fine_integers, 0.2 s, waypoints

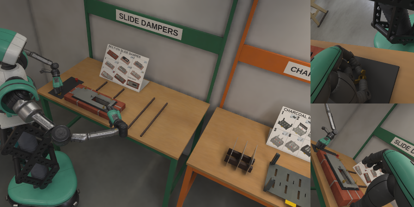R 475 -301 238, -1 65 -76, 0 76 65, 96, tips 15 -8 124, 21 102 125, 4 103 125, -13 103 121, -27 98 105. L 260 370 0, -1 0 -100, 15 99 0, 1, tips 18 -34 106, 19 -57 107, 7 -43 65, -10 -41 57, -21 -41 52. Base. Camera 120 -1430 1397, 39 64 -66, 88 -46 8
47460,-30114,23843,60,-29377,-10818,9569,1521,-809,12415,2081,10234,12529,444,10286,12519,-1252,10295,12120,-2722,9832,10539,26047,36991,-34,-2375,-31241,-19,149,1766,-3390,10608,1859,-5740,10745,660,-4336,6523,-1012,-4115,5738,-2148,-4080,5226,0,0,0

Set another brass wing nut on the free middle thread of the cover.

47484,-30101,23839,17,-29415,-10845,9600,1524,-818,12413,2077,10231,12530,444,10353,12520,-1247,10368,12202,-2797,10151,10327,26050,37007,665,-2376,-31242,-31,0,1782,-3840,10378,1875,-5276,10568,661,-4437,6285,-1031,-4183,5653,-2117,-4123,5106,10,-16,-1
